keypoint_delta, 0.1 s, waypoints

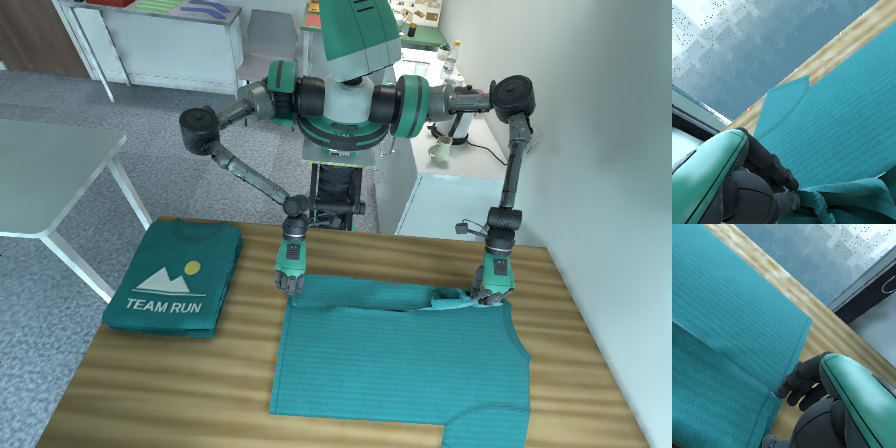R -31 759 427, -1 100 1, -2 1 -100, 39, tips 15 20 124, 21 74 125, 4 74 125, -12 75 122, -27 77 109. L 445 701 374, 1 100 -2, 1 2 100, 0, tips 15 -39 125, 21 -53 126, 4 -51 126, -13 -47 122, -28 -49 109. Base. Camera 829, 8 76 64, 99 -10 0

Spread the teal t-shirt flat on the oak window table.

R501500501498501493498500502t500500500i500500500m500500500r500501500l500500500 L504521467499501486499499486t503467484i498519492m501510495r500499500l500500500 B500500500
